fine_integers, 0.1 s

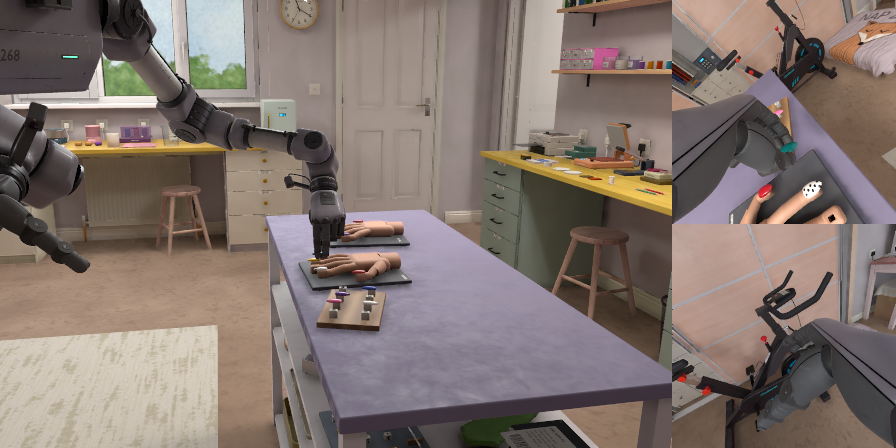R 390 -374 295, 78 -10 -62, -17 -98 -5, 96, tips 15 -12 123, 26 105 124, 5 106 125, -16 106 122, -40 102 103. L 379 452 92, 2 -3 -100, -43 90 -4, 11, tips 15 -34 124, 22 -59 126, 5 -60 125, -12 -42 56, -28 -39 51. Base. Camera 843 -793 489, -31 92 -24, 95 32 0
39002,-37388,29538,27900,-2684,13617,9600,1500,-1204,12307,2592,10543,12443,500,10634,12532,-1610,10619,12174,-3972,10203,10318,37885,45232,9181,-6914,30560,-542,1118,1496,-3352,12438,2153,-5946,12557,500,-5995,12513,-1170,-4212,5626,-2755,-3925,5126,0,0,0

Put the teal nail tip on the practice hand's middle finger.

39012,-37386,29539,27878,-2700,13611,9600,1499,-1201,12307,2591,10539,12445,500,10631,12533,-1610,10615,12175,-3972,10200,10320,35751,49792,8547,-7898,30310,-539,0,1599,-4280,12163,2146,-5474,12474,500,-5641,12383,-1151,-4176,5694,-2722,-3896,5198,9,3,0
